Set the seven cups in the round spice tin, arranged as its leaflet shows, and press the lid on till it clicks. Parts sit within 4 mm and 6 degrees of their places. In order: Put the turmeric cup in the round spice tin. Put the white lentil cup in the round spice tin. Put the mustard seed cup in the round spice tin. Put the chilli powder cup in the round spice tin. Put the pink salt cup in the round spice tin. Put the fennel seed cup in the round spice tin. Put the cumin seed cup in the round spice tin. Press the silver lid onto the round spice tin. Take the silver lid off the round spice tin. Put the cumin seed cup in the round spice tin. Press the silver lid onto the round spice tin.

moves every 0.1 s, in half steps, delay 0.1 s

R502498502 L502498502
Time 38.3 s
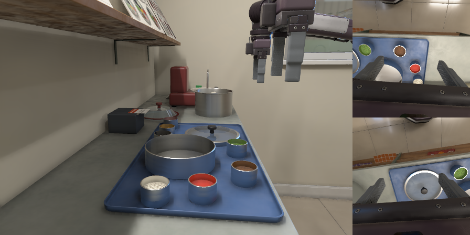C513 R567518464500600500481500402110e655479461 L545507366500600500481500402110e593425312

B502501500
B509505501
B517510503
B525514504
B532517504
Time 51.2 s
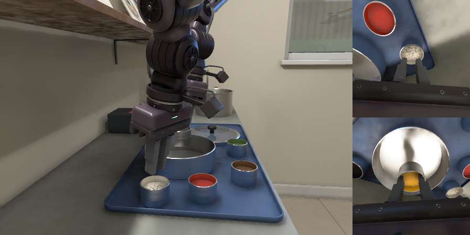C513 R499545406481598492538500407029e548439466 L486552363483598513439500421017e538441306

R502530502 L502534502
R502534502 L502522502500500500515
R502534502 L502510502
R502532502 L502502502
R504524501
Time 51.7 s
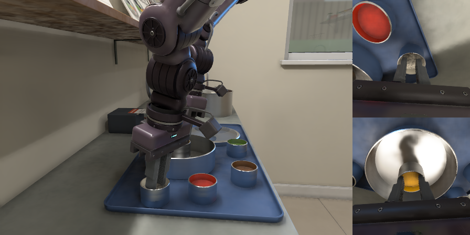C513 R499554406481598492538500407029e549443463 L486558363484598513439500421021e538444309

R502514502500500502490
R502506500500500502490
R504502501500500500490
hold
R502498502
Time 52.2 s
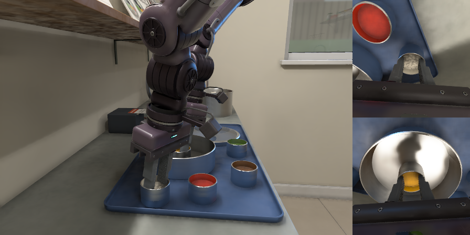C513 R499557406481598492538500407026e550445460 L486558363484598513439500421029e538444309

R502498502500500500503
hold
hold
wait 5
R502482502 L502484502
R501464506500500500495e490480514 L502468502
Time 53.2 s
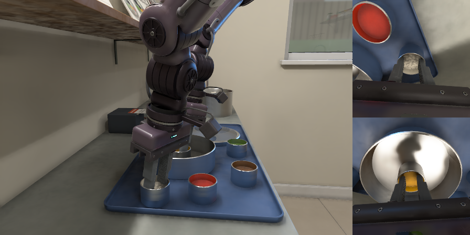C513 R499557406481598492538500407022e550445460 L486558363484598513439500421029e538444309

R496448523e487466531 L503442504
R494438548 L504424511
R486446573 L503428538e482472503
R482462594 L504444570e475484533
R480476605 L504462593e473498557
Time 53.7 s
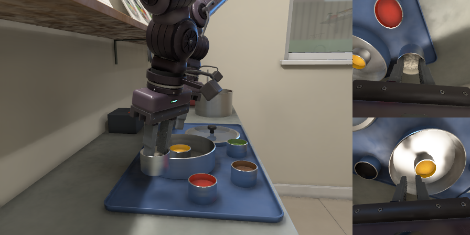C513 R496542421481598492538500407017e550435476 L486541370484598513439500421029e535437307

R480482605 L503476599e475506569
R479486603 L505488599e477510579
R481488601 L507494596
R482492594 L507498596
R485498580 L506502594
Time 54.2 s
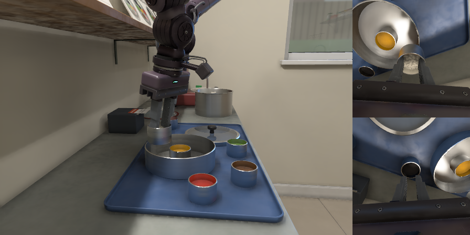C513 R491539446481598492538500407017e555430488 L487538395484598513439500421029e531439323

R489504557 L504506584
R493506532 L504510570
R500504510 L504512544
R502500500 L504512522
L503506506
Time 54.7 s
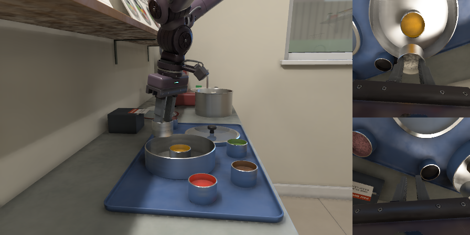C513 R488541458481598492538500407017e557430492 L488541414484598512439500421029e531442343

hold
hold
hold
hold
hold
L501498496
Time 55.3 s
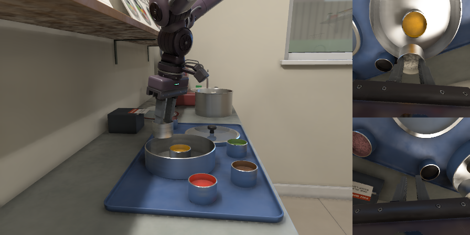C513 R488541458481598492538500407017e557430492 L488541415484598513439500421029e532443345

R503498495 L503498493
hold
hold
hold
L500508500
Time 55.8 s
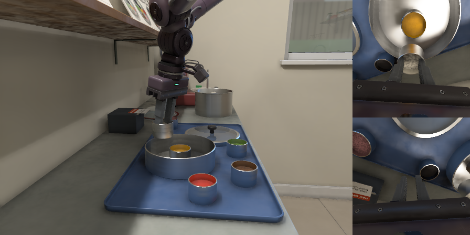C513 R489541457481598492538500407017e557430492 L488542414484598513439500421029e532443345

L498516500
L502522500
L504524497
L504530497
L502534498
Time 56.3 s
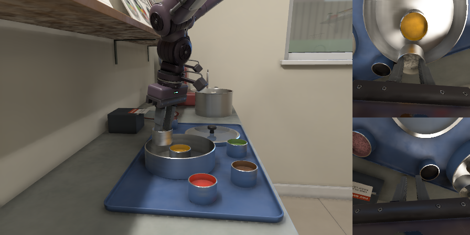C513 R488541457481598492538500407017e557430492 L487547415484598513439500421029e533445348

L502534498
L504532497
L504524497
L504514497500500500490
L504504497500500500490
